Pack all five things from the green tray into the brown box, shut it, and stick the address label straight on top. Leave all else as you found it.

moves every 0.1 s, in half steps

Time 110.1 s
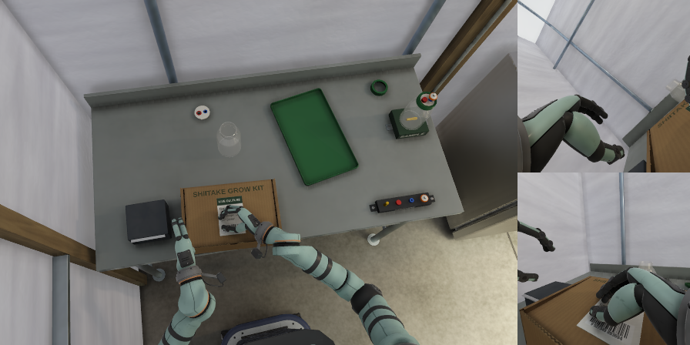C570 R485791316417556495476473593016t514527604i518554605m504555605e587798261 L458774307473561575519579442049t513492604i518430606m503430605e440803205

R500498500
R504490502t498498501m499497500
R524488502
R540494503m500499500
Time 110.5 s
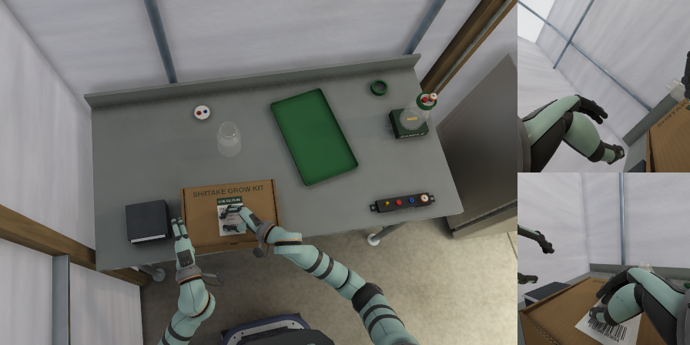C570 R487790316418557495476473593016t512525605i518554605m503553605e589798261 L457775307473561575519579442049t513492604i518430606m503430605e440803205

R530504500
R514512499t500500499m500501500
R504510500
hold
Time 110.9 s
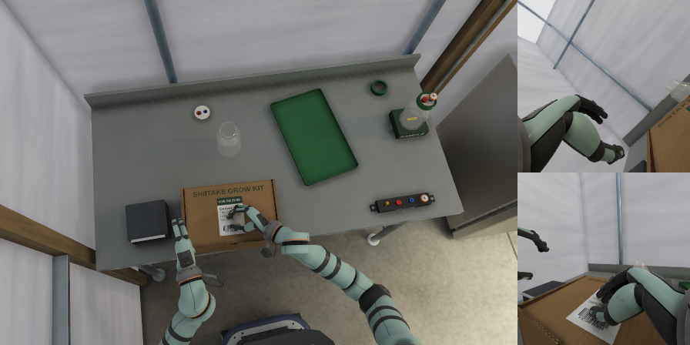C570 R491791316417556495476473593016t514526604i518554605m504554605e593798261 L457774306473561575519580442049t513492604i518430606m503430605e440803205

R502498502t499499500
R508490501
R524490502
R538494501
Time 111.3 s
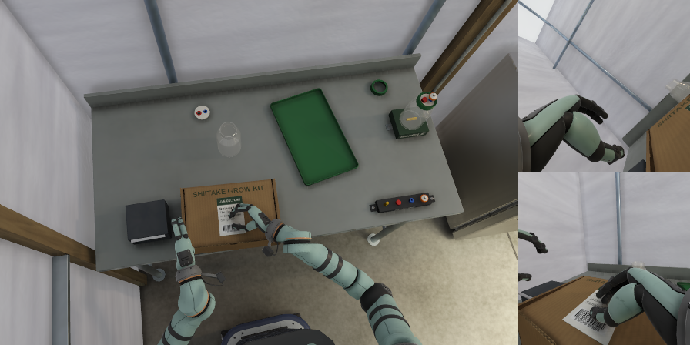C570 R494790317418557495476473593017t513525604i518554605m503554605e595797261 L457775307473561575519579442049t513492604i518430606m503430605e440803205

R530504500
R514510499
R504510500
hold
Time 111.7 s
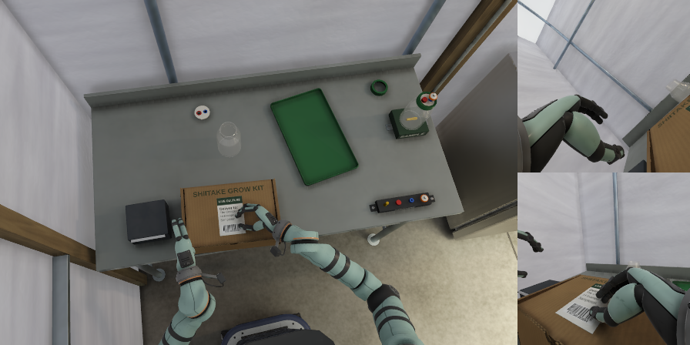C570 R498791317417556495476472593016t514526604i518554605m504555605e599797261 L457774306473561575519580442049t513492604i518430606m503430605e440803205

Rm499498500
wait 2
Rt498498501
R500506500t498494501i500504500m498501500
R500496500t497487501i500509500m498508500
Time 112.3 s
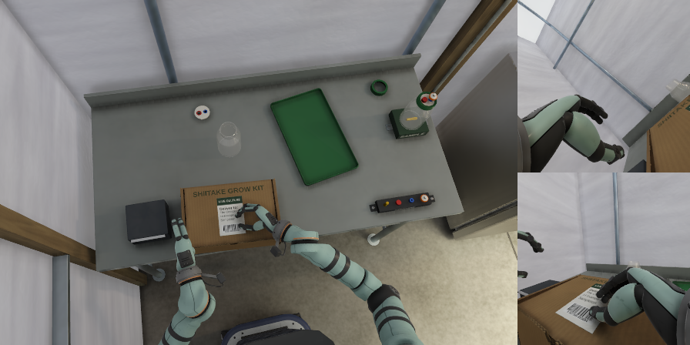C570 R498791317418556495476473593018t514525604i518556605m504555605e599797261 L457774306473561575519579442049t513492604i518430606m503430605e440803205

R504482502t497479500i500514500m498516500
R518460503t497476499i500513500m499518500
R538442505t500487499i500509500m501510500
R563446512t501498500m501503500
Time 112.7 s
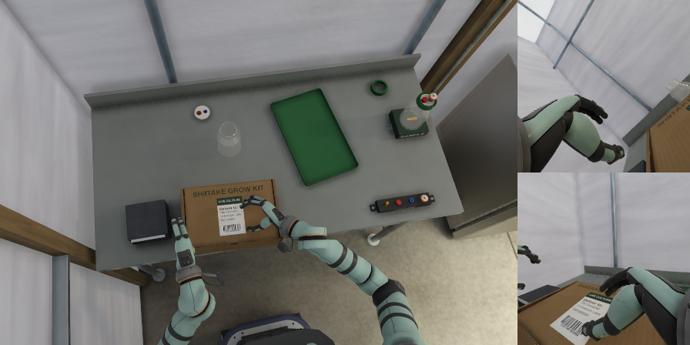C570 R504783319418557495476473593055t512503604i518570605m503572605e602794263 L457774307473561575519579442049t513492604i518430606m503430605e440803205

R582458520t501504500m501499500
R590466524
R588468524
R574474521
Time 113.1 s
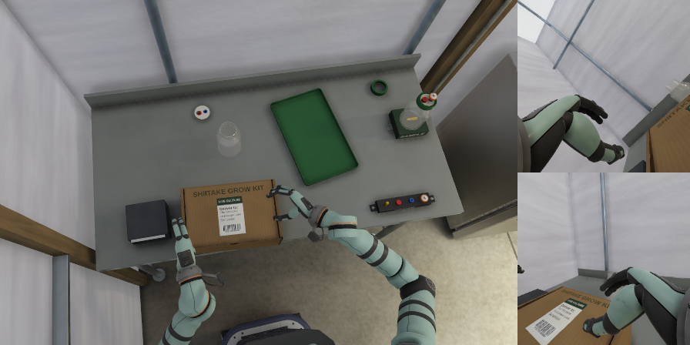C570 R523775325418557495476473593051t512507604i518570605m503571605e619785266 L458774307473561575519579442049t513492604i518430606m503430605e440803205

R553480514
R528488506
R508494501
hold
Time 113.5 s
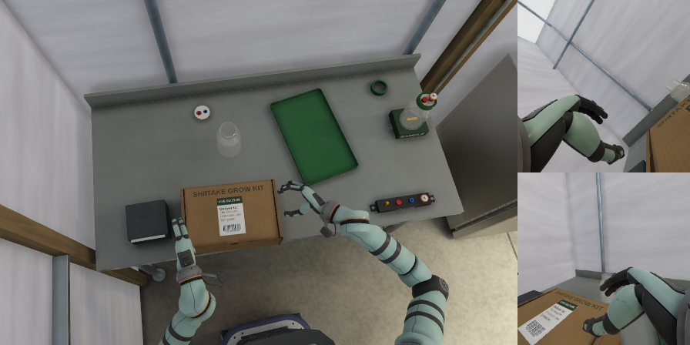C570 R528774326418557495476473593051t512508604i518570605m503571605e626781266 L458774307473561575519579442049t513492604i518430606m503430605e440803205

hold
hold
hold
R492506472510504503500 L513506479502504500500
R486516449521510507500 L525516460504510500500
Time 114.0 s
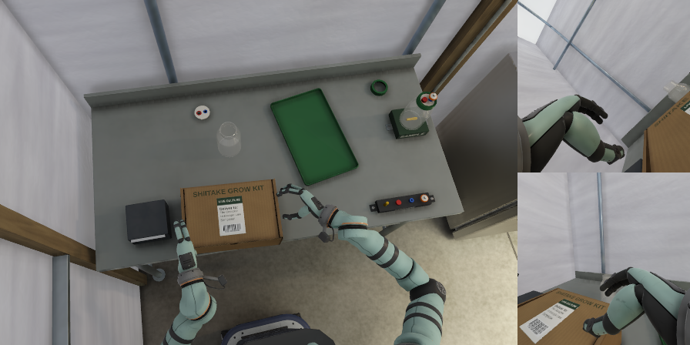C570 R527775323417556500478468592051t512508604i518570605m503571605e625784263 L460776304475560576518580443049t513492604i518430606m503430605e440803203

R484520437525514508500 L529522454504512500500
R481520433527516510500 L527524456504510500500e490498451
R481522433527516510500 L524530464504510500500
R482526437527514508500 L520536475502508500500
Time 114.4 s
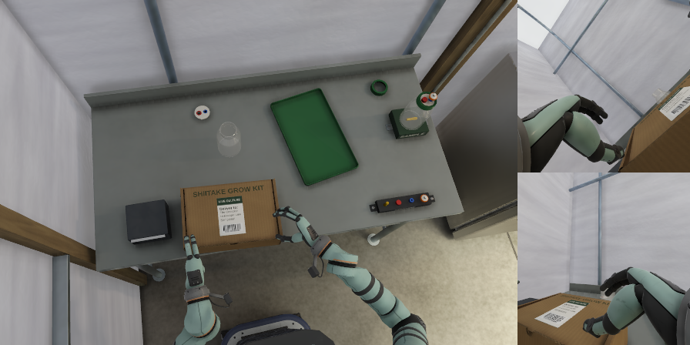C570 R523780309414547520492449586051t512508604i518570605m503571605e616801241 L466782296481558579513582444049t513492604i518430606m503430605e438803191

R484528447525514508500 L513538485
R487532459521512507500 L508540495500502500500
R492540478512506503500 L504538504
R496546500 L501532510
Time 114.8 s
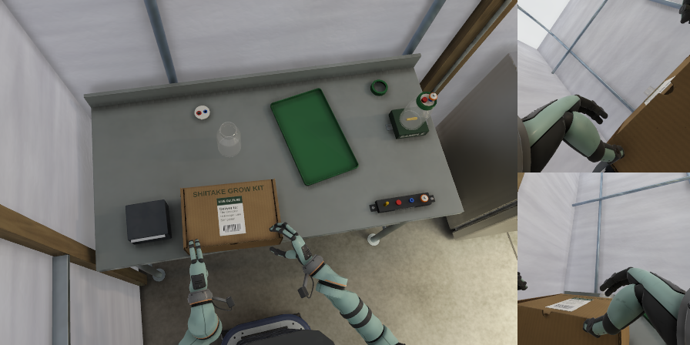C570 R521789303414541532500438579051t512508604i518570605m503571605e608807222 L467791295482558580513582444049t513492604i518430606m503430605e440803186

R497536518 L499522516
R498520526 L497510520e495500518
R498506526 L498502522
R498498526 L498498522
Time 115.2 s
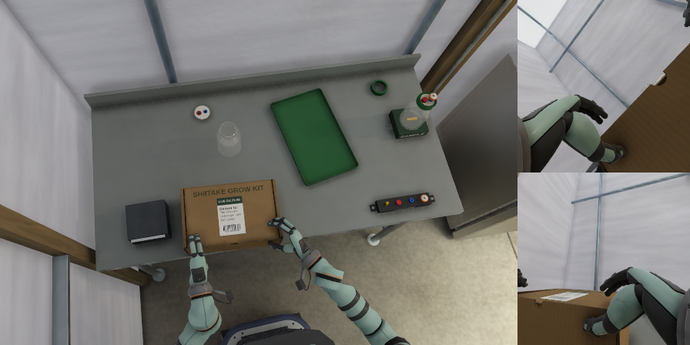C570 R520793309414541531500438579051t512507604i518570605m503571605e608807225 L466794300482558580513582444050t513492604i518430606m503430605e440804189

R498496526500498500500 L500496522500498500500
R498496528t500501500 L500496524
R498498532500498500500 L498498526500498500500
R498498534500498500500t500502500 L498498526500496500500
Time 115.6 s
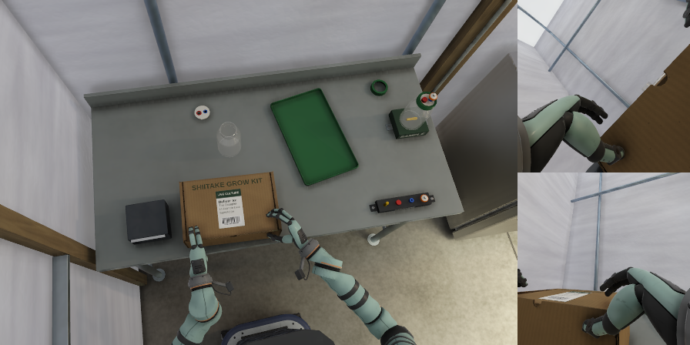C570 R519793315414540530498438579052t513506604i518570605m503571605e608806233 L466794306481558579514582444050t512492604i518430606m503430605e441804194

R498496532500498500500 L498496526
R498496528500498500500t500503500 L498496524500498500500
R498496524500498500500 L499496520e500498522
R499498518 L499498514500498500500e499498518
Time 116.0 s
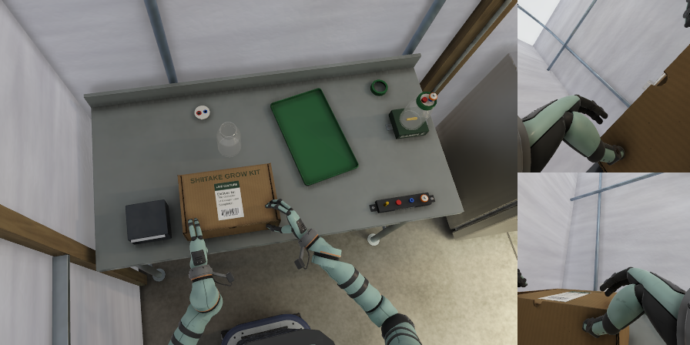C570 R519793322413541528497439579051t513507604i518570605m503571605e609804241 L465794311479558579515581444050t513493604i518430606m503430605e443805200

R499496508t500503501
L500498500
hold
Lt501498501
hold
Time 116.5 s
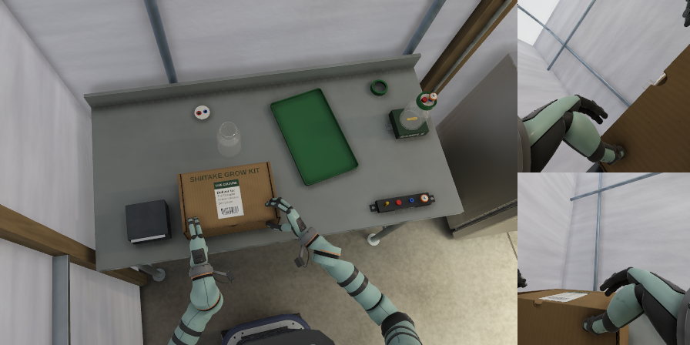C570 R519793322413541528497439579050t513508605i518570605m503571605e609803242 L465794312479558579515581444050t513492605i518430606m503430605e443805201

hold
Rt500502499 L500496498
Lt500499500
Rt499501499
Lt500499499
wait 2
R501486492500498500500t500501500i500495500m500494500
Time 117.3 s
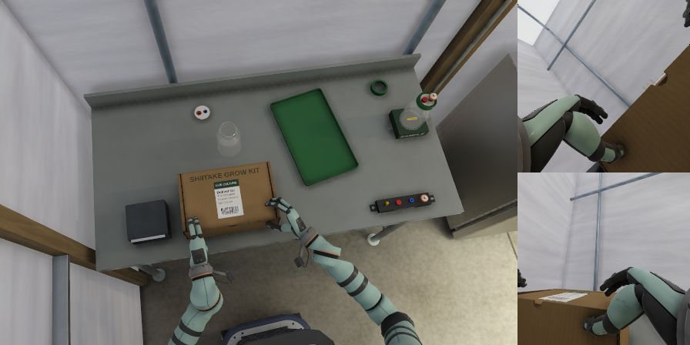C570 R519793322413541528497439579050t512508604i518570605m503571605e609803242 L465794312479558579515581444049t513492604i518430606m503430605e443805201

R499472486498498498500i500489500m500489500
R495466488494496496500i500488500m500488500
R490464495490494497500i500488500m500488500
R482468503486492495500t501506500i500499500m500500499
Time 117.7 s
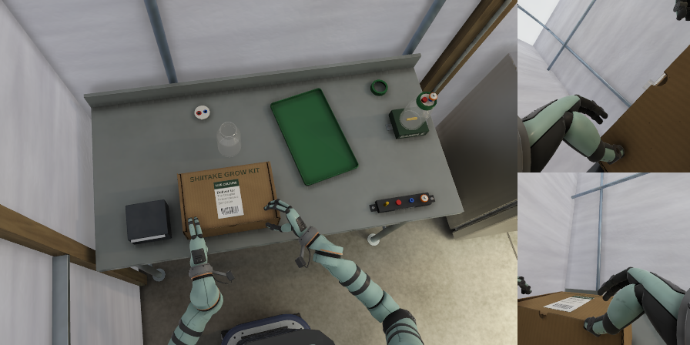C570 R517787320413544524493443582037t512509604i518559606m503559605e610802245 L465794312479558579515581444049t513491604i518430606m503430605e443805201

R476472508481490493500t501514499i500496499m500499499 Lt500501500
R467482510481490493500t500504500i500497500m500497500
R461492513481490493500t500506501m500496501
R457498515479488493500t500503500m500496500
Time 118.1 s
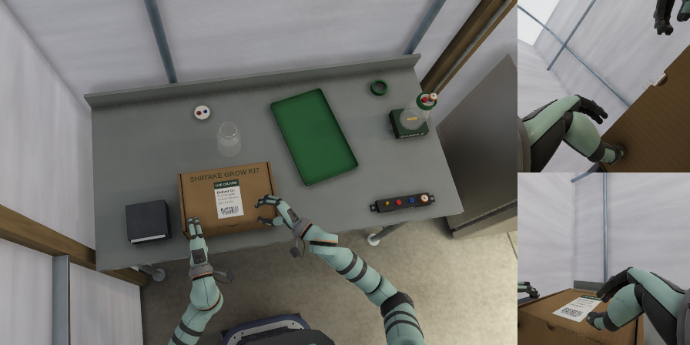C570 R510783323414550510484455588026t513517604i518555605m503556605e608797257 L465794312479558579515581444050t513492604i518430606m503430605e443805201

R455502517479488491500t500504500m500498500
R459504515483490493500t500505500
R465506511486492495500t500504500e481472541
R472508506488494495500t500502500i500499500
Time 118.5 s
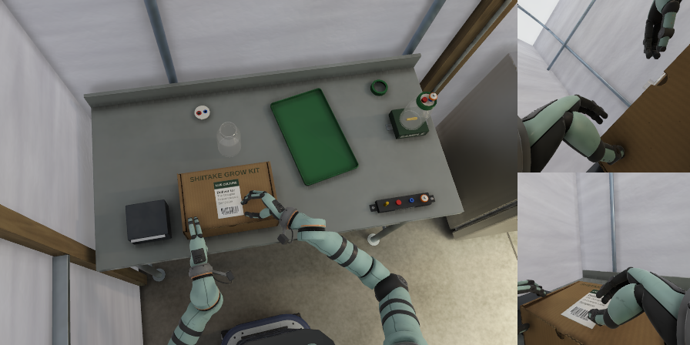C570 R501785326417555496475469592019t513522604i518554606m503554605e603791268 L465794312479558579515581444050t513492604i518430606m503430605e443805201

R478512506492496497500t500507498i500495498m500497499
R482518501496498498500t499502500i500500499m500499500
R488520499t500503499i500498499
R494520498t500506498i500496499m500498499
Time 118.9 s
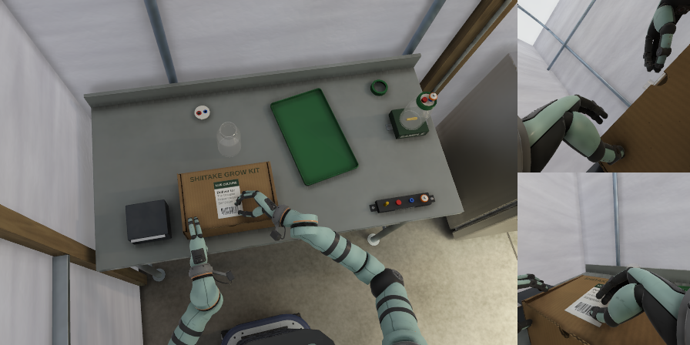C570 R497790327418556492473473592014t513526604i518552604m503553605e600790270 L465794312479558579515581444050t513492604i518430606m503430605e443805200

R500516498t501510497i500494498
R502508498t501507498i500496499
Rt499494502i500505502m500501501
R500498498
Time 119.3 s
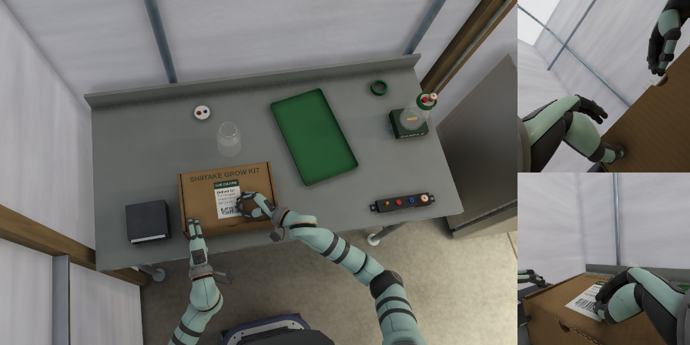C570 R497791326418556493473472592005t514533602i518548604m504553604e600790270 L465794312479558579515581444050t513492604i518430606m503430605e443804200

R494490498m499501501 L500498500
R476488496t500497501
R461492493i500501500
R471504492
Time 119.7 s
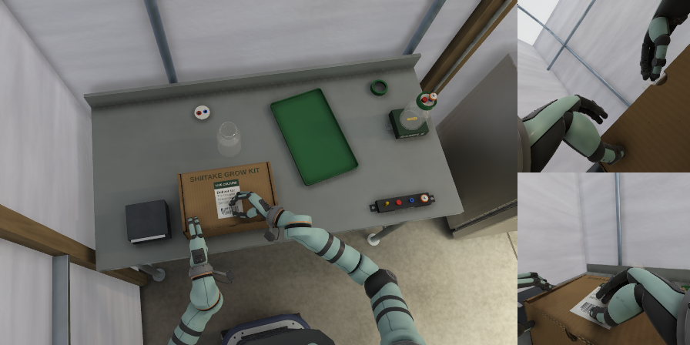C570 R492790326418556492473473592016t512525604i518553605m503554605e595791270 L465794312479558579515581444050t513492604i518430606m503430605e443805200

R490512495
R500508498
R502506498m500499500
R500498500
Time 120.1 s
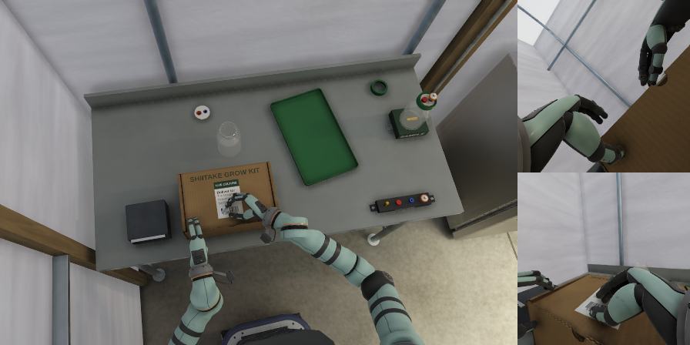C570 R490791325418556493473472592016t513526604i518553605m504555605e594791270 L465794312479558579515581444050t513492604i518430606m503430605e443804200

R494490500t499498500m500498500
R478488496m500498500
R463492491t500499500
R473504492m500501500
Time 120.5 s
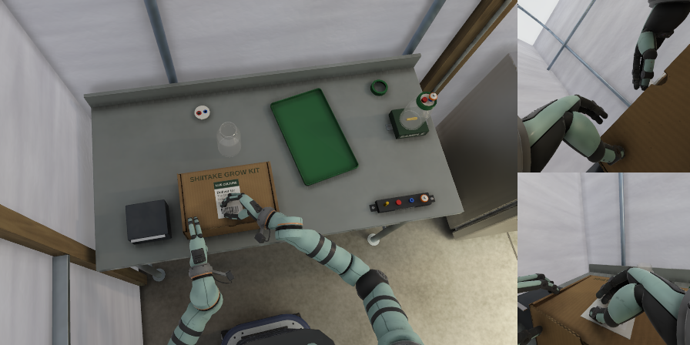C570 R486790325418557492473473592016t513524604i518553605m504553605e589791270 L465794312479558579515581444050t513492604i518430606m503430605e443805200

R490512497t500501500m500501500
R500508498
hold
R500506500
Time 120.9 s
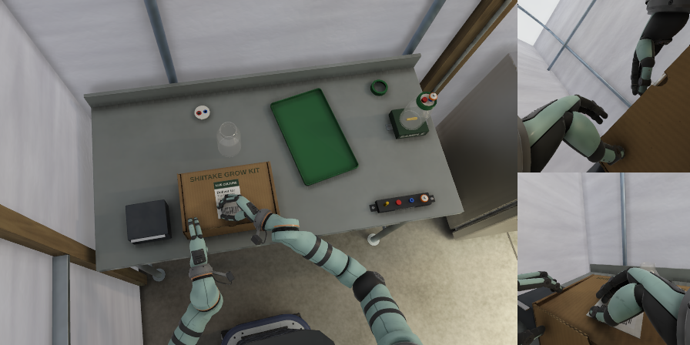C570 R484791324418556492473473592016t514526604i518553605m504554605e588792269 L465794312479558579515581444050t513492604i518430606m503430605e443804200

hold
Rt498499501m499499501
hold
R500504500t498495500i500504500m498503501 L500494496
R500494500t497487500i500509500m498510501 L498480478
R504480500t497479499i500514500m498514500 L495462460
